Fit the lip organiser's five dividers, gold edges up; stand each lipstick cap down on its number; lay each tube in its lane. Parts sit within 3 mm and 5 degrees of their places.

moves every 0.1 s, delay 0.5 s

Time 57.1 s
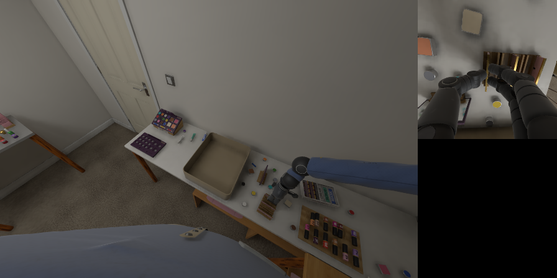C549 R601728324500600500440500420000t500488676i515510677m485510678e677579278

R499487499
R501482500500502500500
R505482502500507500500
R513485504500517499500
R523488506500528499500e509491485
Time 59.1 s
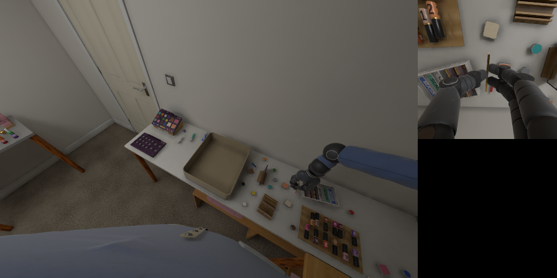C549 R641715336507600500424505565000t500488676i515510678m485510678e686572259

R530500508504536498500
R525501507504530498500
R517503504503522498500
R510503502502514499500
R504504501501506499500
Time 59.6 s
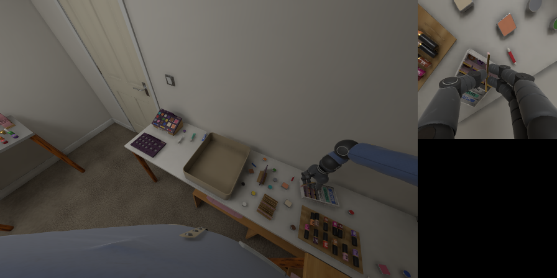C549 R660714341510599500487501599000t500488676i515510678m485510678e687573255

R500504500
hold
hold
hold
hold
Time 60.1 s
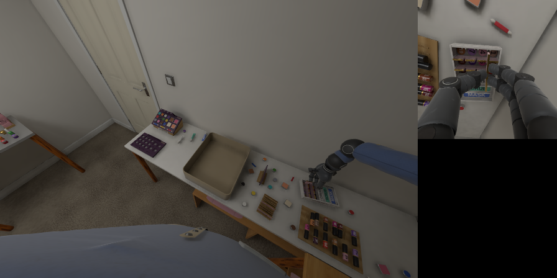C549 R670717344512599500529497596000t500488676i515510678m485510678e687576254

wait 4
R498502500
R498505501499499500500
R499506500
R499505500
R497503500
R496500500500500501500
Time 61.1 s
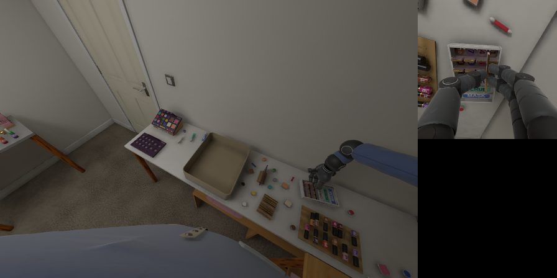C549 R670718344513599500529496596000t500488676i515510678m485510678e686577254

R497500500501500503500
R500501499501500505500
R501502498502500506500
R502502499502500506500
R501503499502500505500
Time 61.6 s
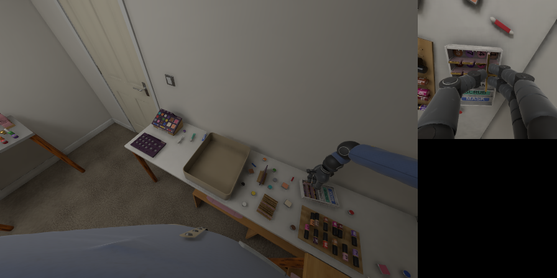C549 R670721344512599499528497596000t500488676i515510678m485510678e685579256

R500504499501500504500e500502499
R500502499501500502500
R499500499t500510496i500490496m500492497
hold
hold
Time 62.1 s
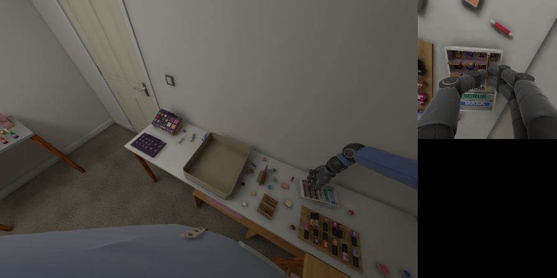C549 R670723344503600502528497596000t500488676i515510678m485510678e686579252

hold
R499496500
R499493500
R499488499
R498486499
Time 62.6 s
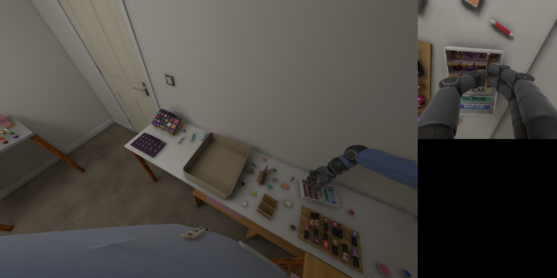C549 R671724344501600503528497596000t500488676i515510678m485510678e687579251

R498487499499500497500
R498490500498500493500
R497493500496500489500
R495496500495500486500
R495497501495500484500e488503535
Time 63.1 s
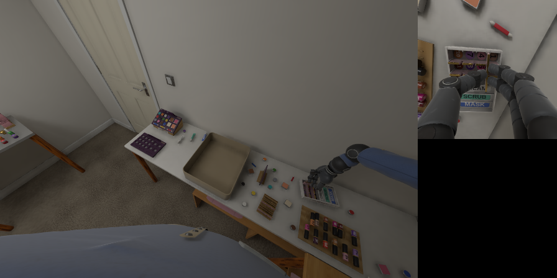C549 R671721344501600503528497596000t500488676i515510678m485510678e687578250

R496497501495500484500e487503535
R497497501496500487500e488504530
R497498499497500490500
R498498499
hold
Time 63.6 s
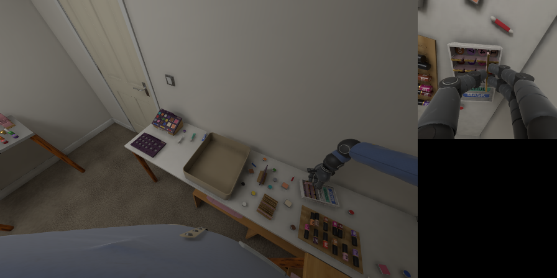C549 R670718344517599498528498596000t500488676i515510678m485510678e686577256

hold
hold
hold
hold
hold
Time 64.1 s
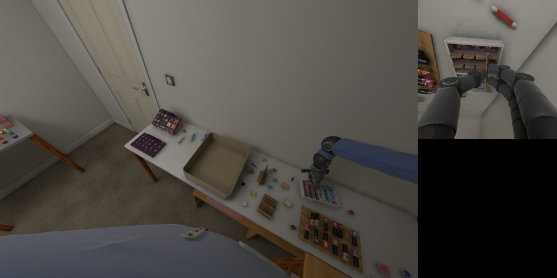C549 R670717344533594493527498596000t500488676i515510678m485510678e682578268

R500502499500502500500
R500506499500503500500
R500507499
R499505499501501500500
R497502500
R495500500
R496500500501500502500
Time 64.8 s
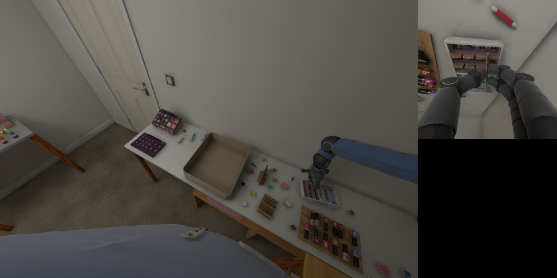C549 R670718344533594492528498596000t500488676i515510678m485510678e681578268

R500501499501500505500
R502501498502500506500
R502501499502500506500
R502502498502500505500
R501502499501500504500
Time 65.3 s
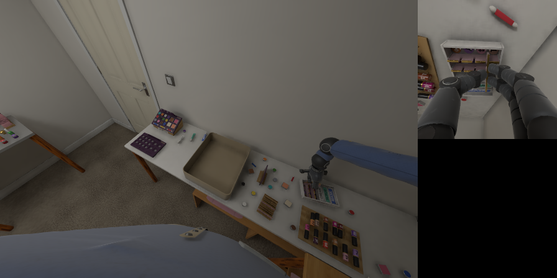C549 R670721344533594492530497595000t500488676i515510678m485510678e680580269

hold
hold
hold
Rt500505498i500496498m500495498
Rt500500501i500499500m500499500
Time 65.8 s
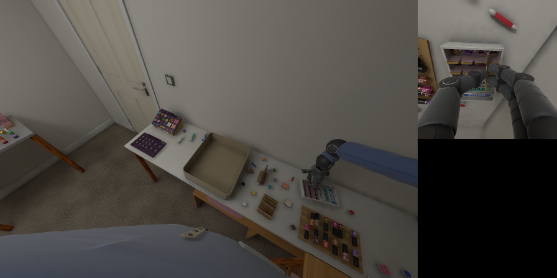C549 R671722344524597495531498595000t500488676i515510678m485510678e683580263

Rt500498500i500502500m500502500
R499500499t500497500i500503500m500503500
hold
Rm500502500
Ri500503501
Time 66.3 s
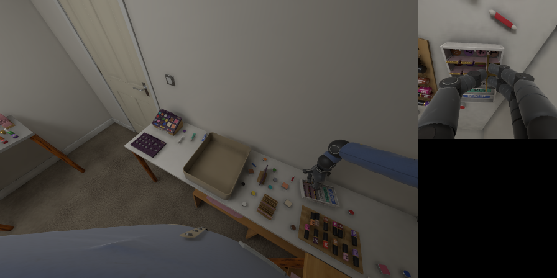C549 R671723344522597495531498595000t500488676i515510678m485510678e683580262

hold
Ri500503501
hold
R499497499i500503501
R499493499
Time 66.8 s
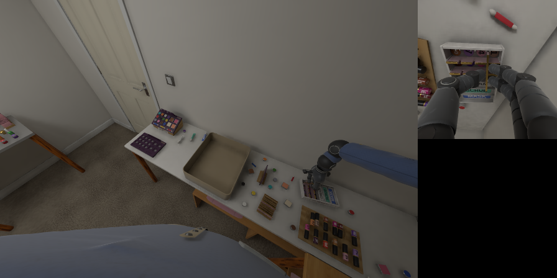C549 R671723344522597495531498595005t500485677i515512677m485513678e683580262

R499489499m500501500
R499485500i500500499
R498486500i500499500
R498491500t500499500
hold
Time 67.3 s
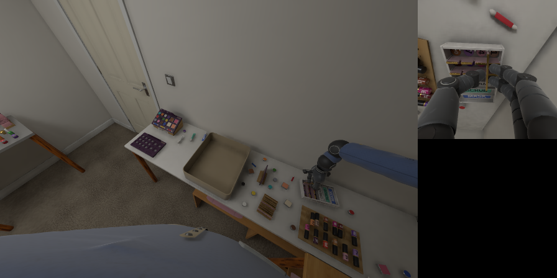C549 R671723344522597495531498595006t500485677i515514678m485514678e683580262

R499498500
hold
hold
R498498496501500504500e503497493
R498498494502499508500i500501500
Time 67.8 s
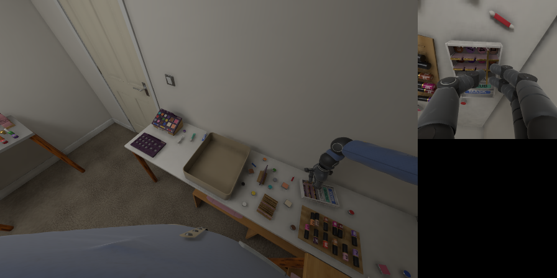C549 R671718344522597495531498595007t500485677i515514678m485514678e684578261

R499498490503499512500
R499499489503499515500
R499501491503499512500
R499504495502499508500
R499507498
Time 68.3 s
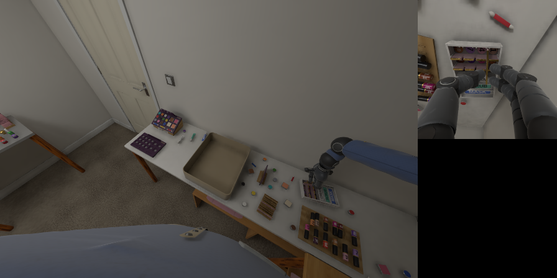C549 R671718343520598495531498595008t500484677i515514678m485514678e684577260

R499507499
R498508499
R499509499m500506502
Rm500508503
Ri500504502m500511504
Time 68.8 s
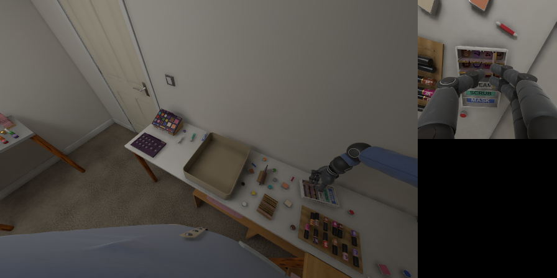C549 R670719340501600500529500596008t500484677i515515678m485514678e687577249

R502500503m500513505
R503496507i500506503m500515506
R503494510i500506503m500516506
R502495510i500505502m500515505
R500496507i500501500m500514505
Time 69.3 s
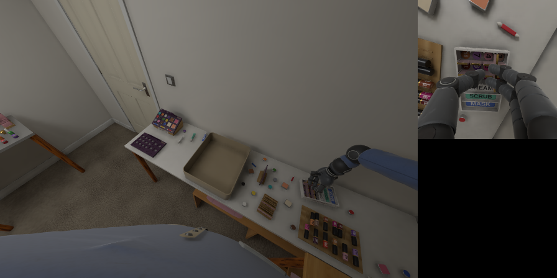C549 R670722340500600501529499596002t500484677i515511676m485507675e688578250

Rm500514505
R499498501i500499499
Ri500498499m500511503
Rm500509502
Rm500508501
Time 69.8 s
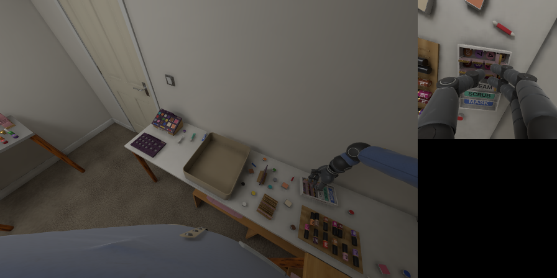C549 R671720343500600500529500596007t500484677i515516679m485512677e687578251

Rm500506501
Rm500505501
Rm500504501
Rm500503501
Rm500501500
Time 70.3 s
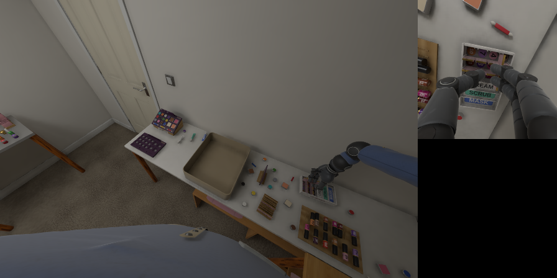C549 R671720344500600500529500596010t500484677i515515678m485518680e687578252

hold
Rt500498500i500502500m500502500
R499496500m500502500
R499493500t500498500
R499490502499501499500m500501499e499495507
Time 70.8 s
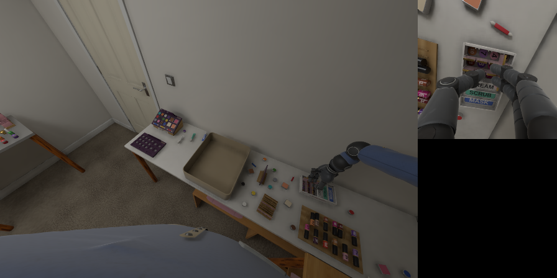C549 R671720344500600500529500596011t500484677i515515678m485519679e687578252

R499489506497503497500m500498499
R500493514494506495500m500497499
R502498520491508493500
R502500519492508492500m500498500
R501499514494506493500
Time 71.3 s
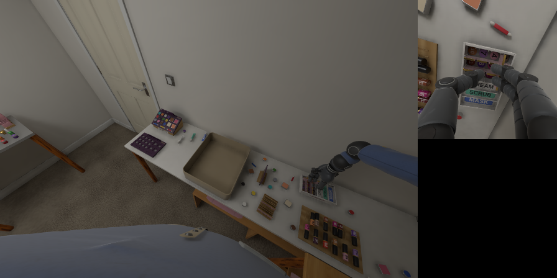C549 R671719344500600500529500596014t500482677i515516678m485520679e687578251

R500499506496503496500
hold
hold
hold
hold
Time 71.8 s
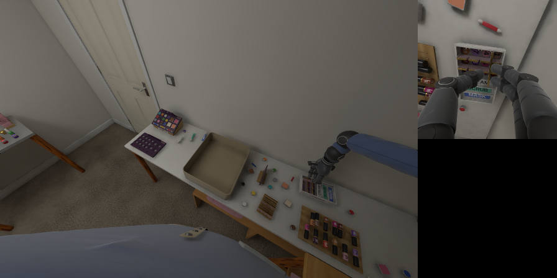C549 R672717351508599490539507592013t500482677i515517678m485518678e682578267

hold
hold
hold
hold
hold
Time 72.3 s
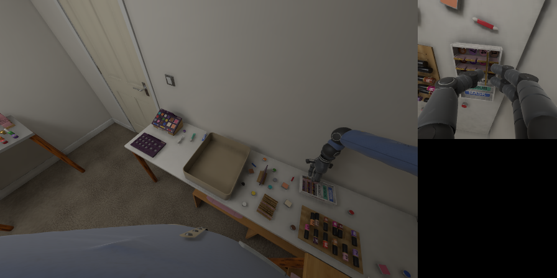C549 R673717352511598486542508591013t500482677i515517678m485517678e680579272

R499500498503500498500
R498502496506500497500
R498505493507500496500
R498506494507499497500
R499508496504499498500
R500507498
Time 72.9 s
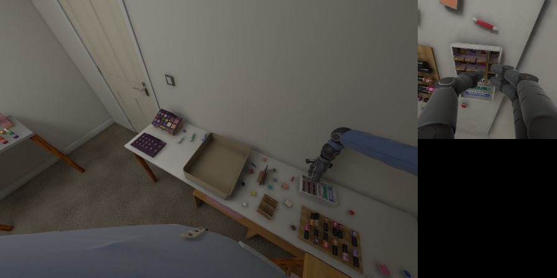C549 R673717352511598486542509591013t500482677i515517678m485517678e680579272

R499506500
R500504499
hold
R499499499
hold
